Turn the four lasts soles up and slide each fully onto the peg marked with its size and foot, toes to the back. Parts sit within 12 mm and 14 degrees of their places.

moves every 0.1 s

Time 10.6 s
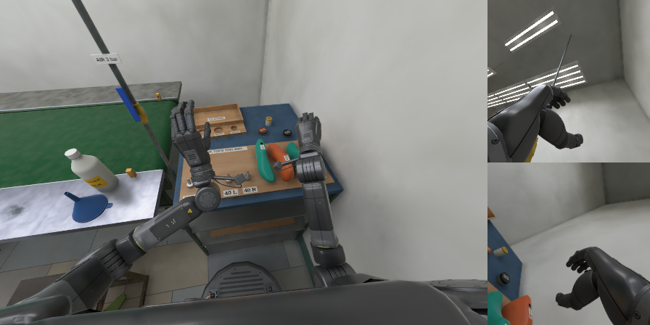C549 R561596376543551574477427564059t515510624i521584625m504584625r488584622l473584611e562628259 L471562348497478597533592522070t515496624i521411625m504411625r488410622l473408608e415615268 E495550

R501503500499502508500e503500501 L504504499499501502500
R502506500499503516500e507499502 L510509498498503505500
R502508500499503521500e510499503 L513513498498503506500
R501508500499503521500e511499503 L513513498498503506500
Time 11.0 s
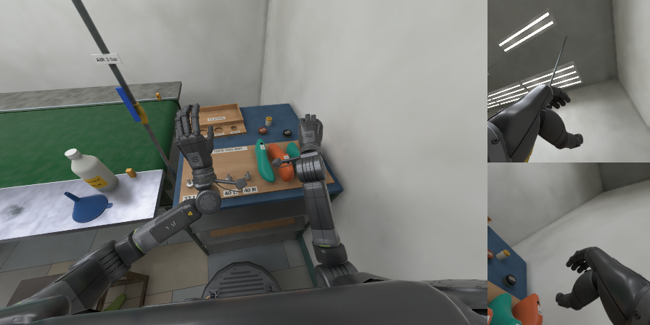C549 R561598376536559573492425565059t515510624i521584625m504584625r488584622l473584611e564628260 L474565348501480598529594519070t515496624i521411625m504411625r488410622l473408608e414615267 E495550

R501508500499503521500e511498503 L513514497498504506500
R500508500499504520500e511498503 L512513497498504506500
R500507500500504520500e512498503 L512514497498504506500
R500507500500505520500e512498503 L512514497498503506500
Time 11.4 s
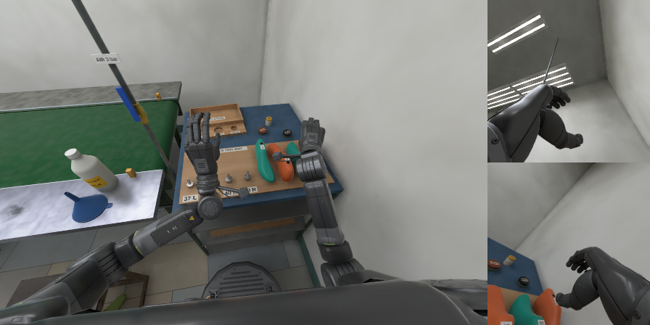C549 R561602376521568571517426566059t515510624i521584625m504584625r488584622l473584611e569627261 L479571347507483598522596515070t515496624i521411625m504411625r488410622l473408608e413615266 E495550

R502505500500506520500e511497503 L512514496498503506500
R503505500500507519500e510497504 L512514496498504506500
R504504500501507519500e506498503 L511514496497504506500
R504505499501507519500e503499502 L511514496497504506500
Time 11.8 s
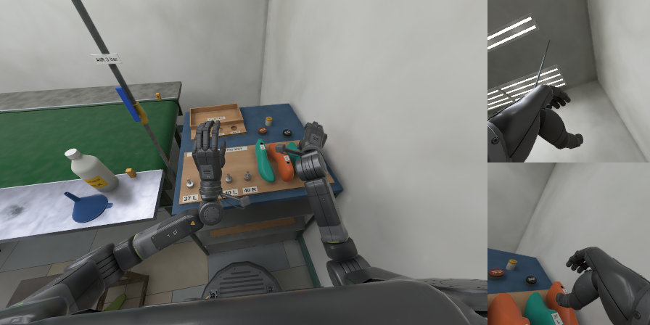C549 R562605376508571570542434563059t515510624i521584625m504584625r488584622l473584611e572626263 L484577346513487598515598511070t515496624i521411625m504411625r488410622l473408608e412615265 E495550

R503504499501508519500e500500501 L511514495498503506500
R503505499501508519500e501500502 L511515495498503506500
R503505500502508519500e500500502 L511515494498504505500
R504505499502508519500e501499502 L511515495498504505500
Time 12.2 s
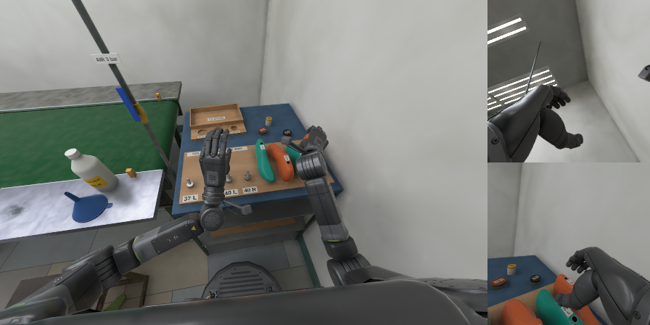C549 R563607376496570571564447556059t515510624i521584625m504584625r488584622l473584611e573626263 L489583344519491598507599508070t515496624i521411625m504411625r488410622l473408608e411615264 E495550

R505504499502509518500e500499502 L511515495498504505500
R506504499501510517500e501499503 L510514495498503505500
R507504498502511517500e499499504 L509513495498503505500
R507504498502512517500e500499504 L508512495498503505500
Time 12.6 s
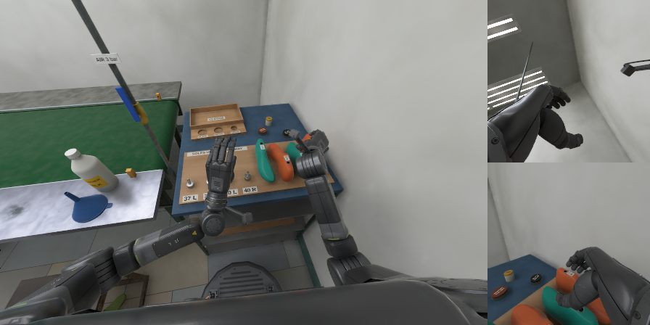C549 R565609376489566574582465544059t515510624i521584625m504584625r488584622l473584611e573625264 L494589342524495597500600505070t515496624i521411625m504411625r488410622l473408608e411615263 E495550

R507504498502512517500e499499503 L506510496499503504500
R507504498502512516500e495500503 L505509496499502503500
R506505497502512516500e497500502 L505507497499502502500
R505507496502512516500e498500501 L504507498499501502500
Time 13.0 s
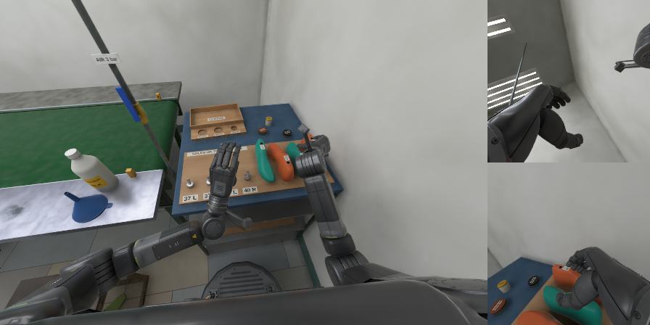C549 R568611375487561578595484528059t515510624i521584625m504584625r488584622l473584611e572625265 L496594340527498596496600503070t515496624i521411625m504411625r488410622l473408608e410615263 E495550

R504511497502510514500e502500499 L503504498499501502500
R503516498501507510500e504500497 L502503498
R502519498500505506500e504501495 L501501499
R501519499500503503500 L501501500
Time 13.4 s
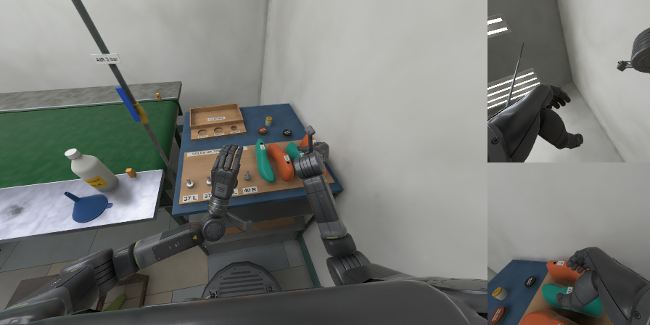C549 R569617374486558581599499517059t515510624i521584625m504584625r488584622l473584611e573625264 L497595340528499596494600502070t515496624i521411625m504411625r488410622l473408608e410615263 E495550

R500515500
R500509500
hold
hold
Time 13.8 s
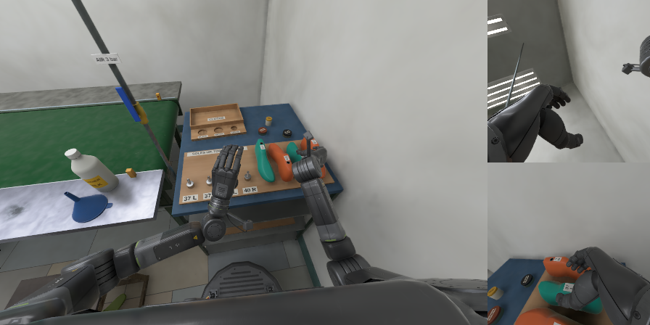C549 R569621374487557581599500516059t515510624i521584625m504584625r488584622l473584611e573626263 L498596340528499596494600502070t515496624i521411625m504411625r488410622l473408608e410615263 E495550

R499499500
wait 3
R500502501
R499506503500500501500
R498513506
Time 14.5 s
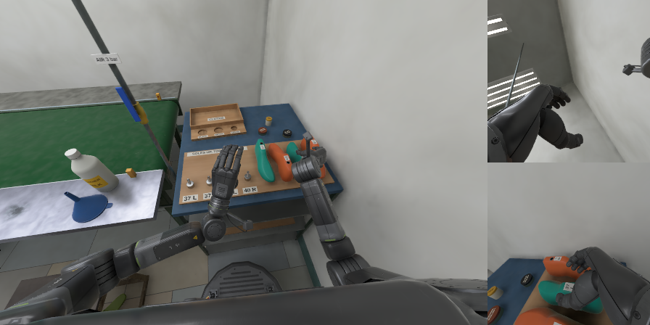C549 R569623375487557581599500516059t515510624i521584625m504584625r488584622l473584611e572626263 L498595340528499596494600502070t515496624i521411625m504411625r488410622l473408608e410615263 E495550

R497519509500501501500t500503500i500497500m500497500r500497500l500504499
R498522509t500509500i500491500m500492500r500492500l500499499e498500501
R498522506t500503500i500499500m500499500r500494500l500495499e505499501
R500519503t500513498i500494499m500497499r500494500l499492499e506499499
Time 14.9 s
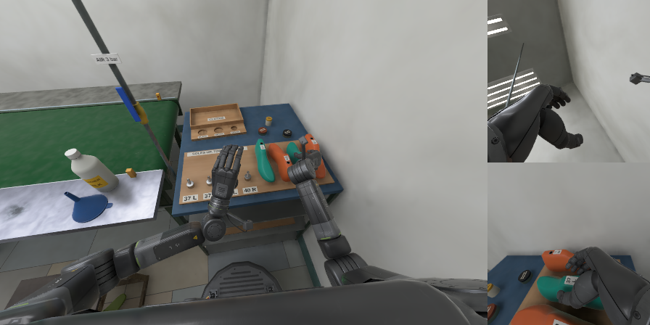C549 R568631378487557581599501515048t515516624i521578625m504579625r488578622l473582610e572626263 L498595340528499596494600502070t515496624i521411625m504411625r488410622l473408608e410615263 E495550

R500517500t500503500i500496500m500495500l499502499e503500497 L500499499
R500512499t500503500m500495500r500496500l500499500
R499507499t500496501i500497501m500496501r500499500l500496500
Rt500508499i500497500m500499500r500498500l500492500
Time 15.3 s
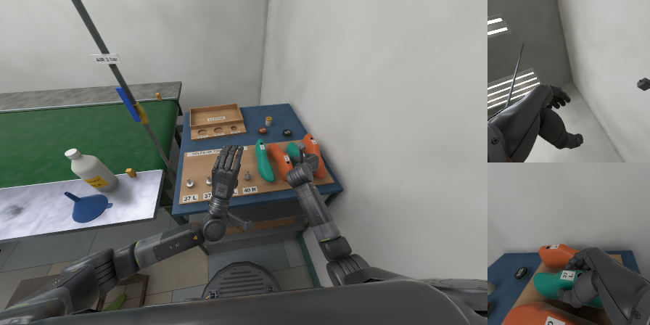C549 R568636379487557581599501516041t516519624i521574626m504574625r488576622l473578609e572626262 L497595340528499596494600502070t515496624i521411625m504411625r488410622l473408608e410615263 E495550

Rt501520496i500491498m500497499r500497499l500498500
R500500500t501526494i500490497m500496498r500496499l500499500
Rt501529491i500490497m500495498
Ri499490498m500494498r500495499l500498500
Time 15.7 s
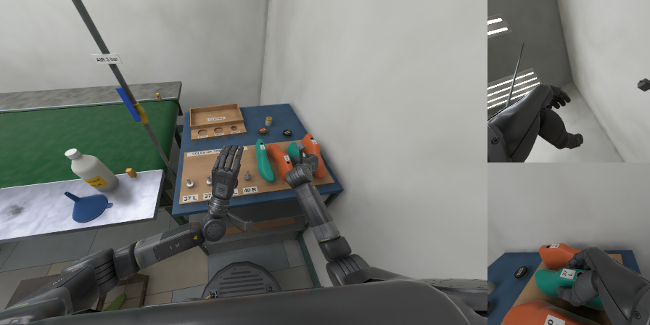C549 R568637379487557581599501516033t518523624i521569624m504574625r487576622l473577609e572626262 L498595340528499596494600502070t515496624i521411625m504411625r488410622l473408608e410615263 E495550

R501499500t500530490i499486497m500490498l500498500
R501498500
R501493500r501495499l501498500
R500486500t499530489l501498500
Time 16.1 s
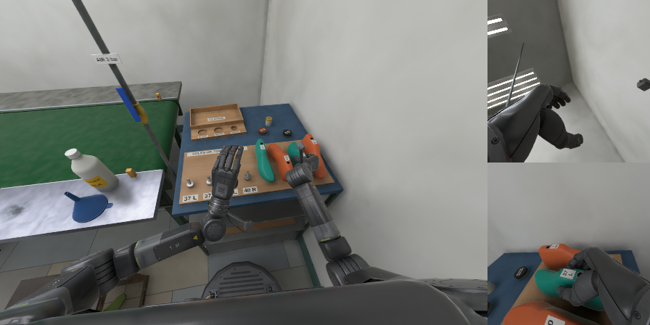C549 R568636378487558581599501515032t517524624i520569625m504573625r487575621l472577609e572626262 L498595340528499596494600502070t515496624i521411625m504411625r488410622l473408608e410615263 E495550

R500474500i500486496
R499463500
R499462500e503496512
R499470499 L499499499
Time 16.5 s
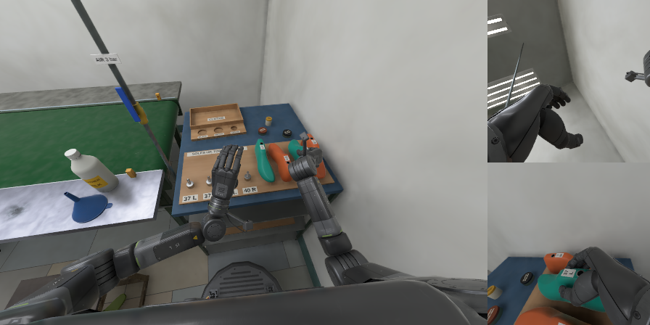C549 R568626378487558581599501515031t515525624i520569625m504572625r488575621l473576609e572625266 L497595340528499596494600502070t515496624i521411625m504411625r488410622l473408608e410615262 E495550

R500483499
hold
hold
Rt502529490i500485495m501491497l499498500
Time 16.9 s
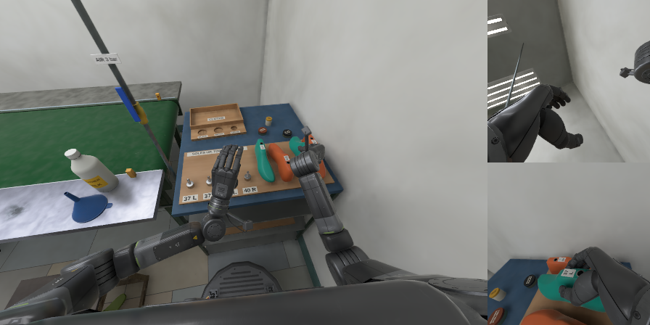C549 R568621379487558581599501515031t515525624i520569625m504572625r488575621l473576609e573624267 L497595340528499596494600502070t515496624i521411625m504411625r488410622l473408608e410615262 E495550

hold
hold
R499495498
R499492498501500501500 L500499500
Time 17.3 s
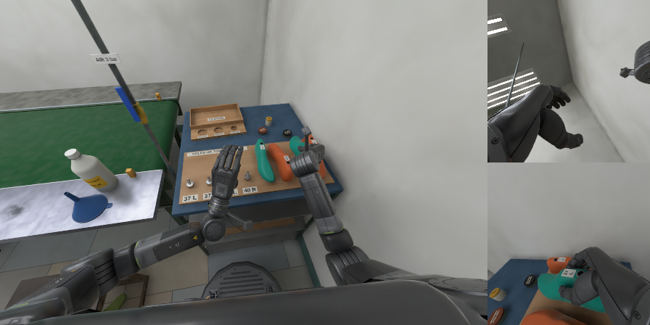C549 R568621379487558581599501515031t516525624i520569625m504572625r488574621l472576609e573625267 L497595340528499596494600502070t515496624i521411625m504411625r488410622l473408608e410615263 E495550

R497489498501500504500r500496500l500497500 L501499501
R495487498500499507500 L502499502
R493486497499498512500 L503499503
R491487496499498515500e502498505 L504498503
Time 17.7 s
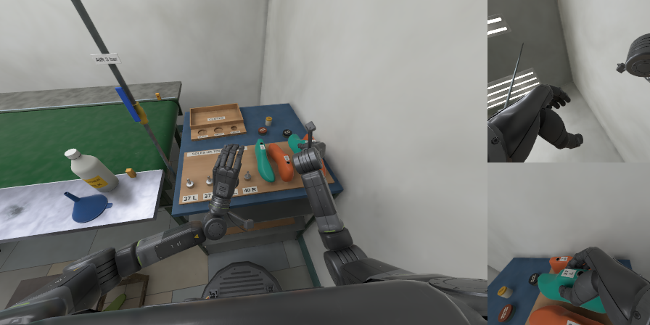C549 R566616378480556580598511517031t516525624i520569625m504572625r488574622l472575609e571624268 L498595341528499596494600502070t515496624i521411625m504411625r488410622l473408608e411616263 E495550

R488488495500498518500e506497505 L504498504
R486489495500497519500e505497505 L505499505500500501500
R485489495499497520500e497499504 L506499506
R484489495499497520500e500498505 L506498507
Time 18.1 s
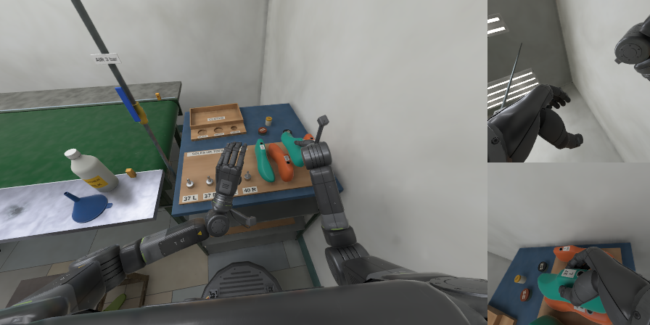C549 R561612376464550579591536520031t516525624i520569625m504572625r488574622l472575609e572624270 L501595343528500596493600502070t515496624i521411625m504411625r488410622l473408608e413616265 E495550

R483488495499497520500e504497505 L507498507
R482488495498496519500e501498505 L507498508
R482487495498496519500e498498505 L508498508
R481487494498496520500e503498505 L508498509
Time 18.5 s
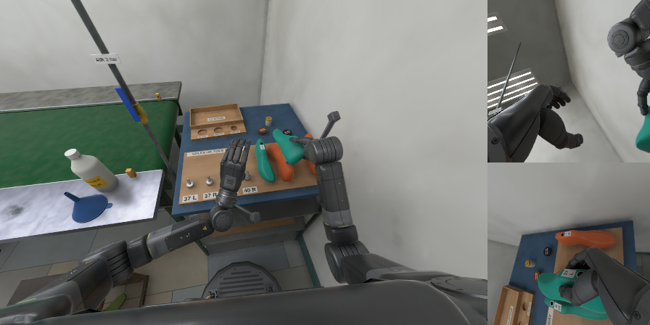C549 R553608374448539575577560522031t516525624i520569625m504572625r488574622l472575609e572623272 L504595347528500596493600502070t515496624i521411625m504411625r488410622l473408608e417616268 E495550

R481488494498496519500e501498504 L508498508
R481487494498496519500e496500504 L507498508
R481487494497496520500e499498504 L507499506
R480487494497496520500e501498504 L506499506
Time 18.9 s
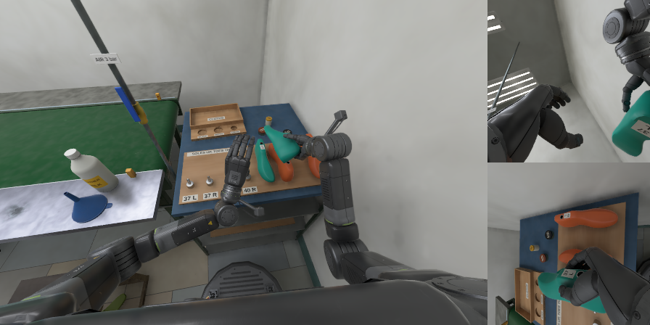C549 R545603372435526571557579523031t516525624i520569624m504572625r488574622l472575609e572622274 L507595350528500596493600502070t515496624i521411625m504411625r488410622l473408608e421616270 E495550

R481486494497496519500e501498503 L505499505
R481487494497496519500e503498503 L504498504
R481487494496496519500e501499503 L504499504
R483488494496496519500e501499502 L503499503
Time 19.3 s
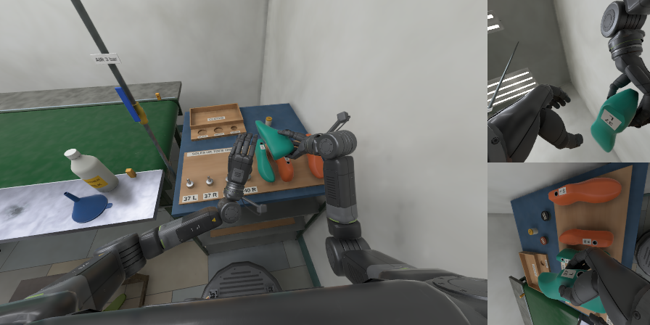C549 R537598370426511567533592521031t516525624i520569624m504572625r488574622l472575609e573621275 L509595353528500596493600502070t515496624i521411625m504411625r488410622l473408608e423616272 E495550

R485488494496496517500e503499501 L503499502
R488489495497497514500e502499501 L502499502
R491492496498498510500 L502499501
R495494498499499506500 L501498500
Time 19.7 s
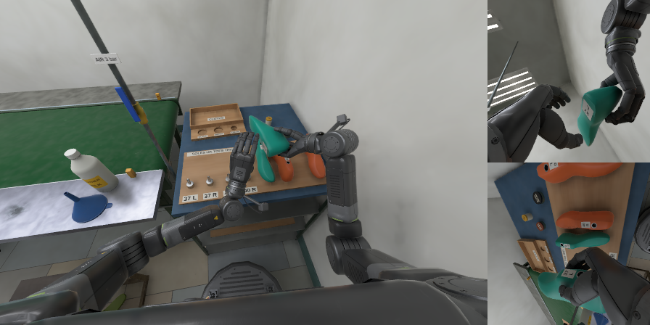C549 R532594368423499563513598517031t516525624i520569624m504572625r488574622l472575609e573621275 L510595354528500596493600502070t515496624i521411625m504411625r488410622l473408608e424616273 E495550

R497497498500499503500 L500498500
hold
hold
Rt503528490i501485496r500495499l501497500
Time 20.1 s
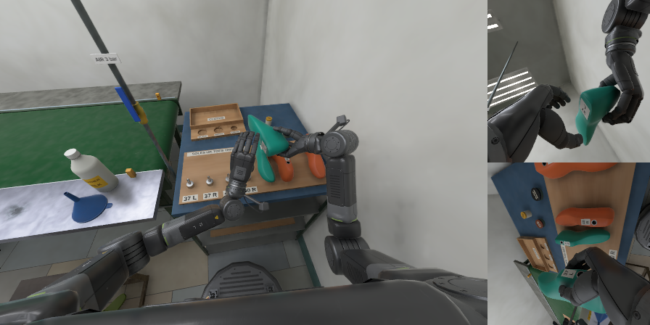C549 R531593368422497563511598517031t516525624i520569624m504572625r488574622l472575609e572621275 L511594354528500596493600502070t515496624i521411625m504411625r488410622l473408608e425616273 E495550

hold
hold
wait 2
R499497498 L499499498
R498497498500500501500
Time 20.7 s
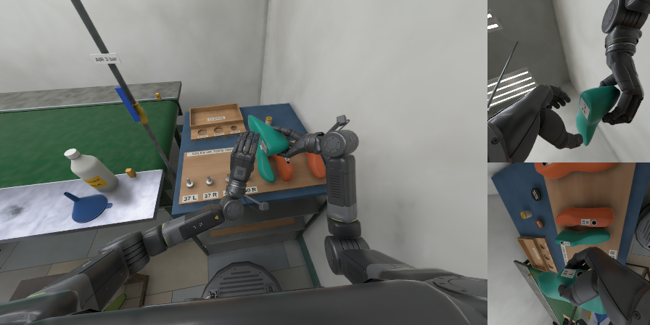C549 R531593368422497563511598517031t517525624i521569625m505572625r488574621l473574609e572621275 L511594354528500596493600502070t515496624i521411625m504411625r488410622l473408608e425616273 E495550

L499499498
R499498499t500529490
hold
hold
L502498502500501499500
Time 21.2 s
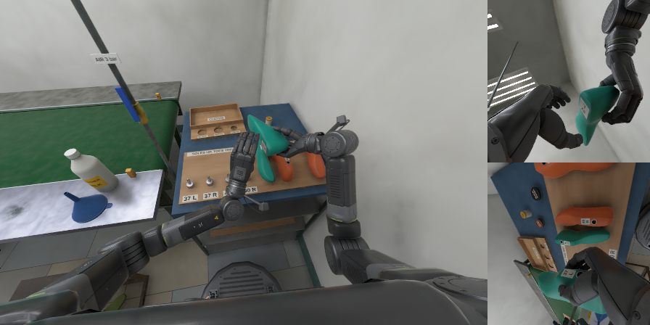C549 R531593368422497563510598517031t517525624i521569625m505572625r488574621l473574609e572621275 L510594354528500596493600502070t515496624i521411625m504411625r488410622l473408608e424616273 E495550

L504498505499502499500
L509497510498503499500
L513496514497503499500t500495500i500504500m500503500r500503500l500503501
L515496515t500493500i500506500m500505500r500505500l500505501
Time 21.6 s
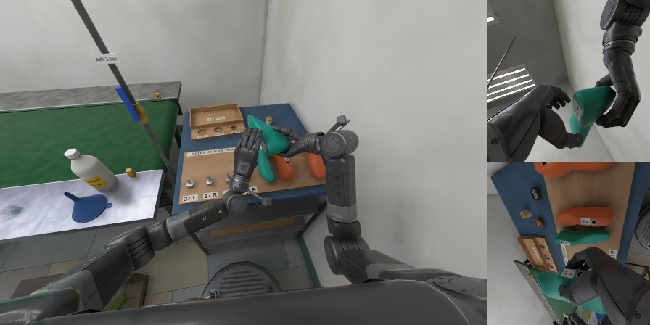C549 R531593368422497563510598517031t517525624i521569625m505572625r488574621l473574609e572621275 L515594359532502595495600500066t515494624i521413625m504412625r488412622l473410609e427615276 E495550

L515497513499501499500t500493500i500506500m500505500r500505500l500505501
L513498510t500494500i500506500m500505500r500505500l500504500
L511498508i500505500m500505500r500505500l500504500
L507498505t500496500i500505500m500505500r500505500l500504500
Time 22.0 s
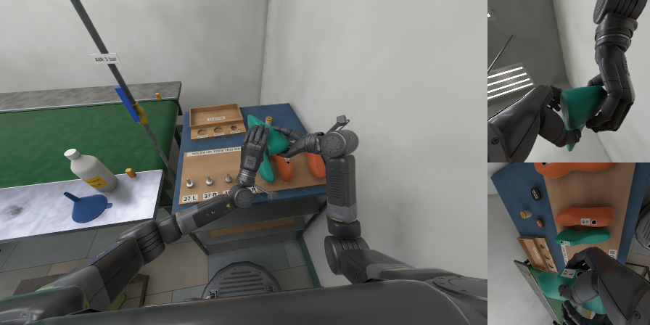C549 R531593368422497563510598517031t517525624i521569625m505572625r488574621l473574609e572621275 L520594363532502595496600499053t515487624i521420625m504418625r488418622l473416609e433614280 E495550

L505498502t500496500i500505500m500505500r500505500l500504500
L501499500t500501500i500505500m500505500r500505500l500504500
Li500505500m500505500r500505500l500504500
L499499499t500499500i500499500m500501500r500505500l500504500
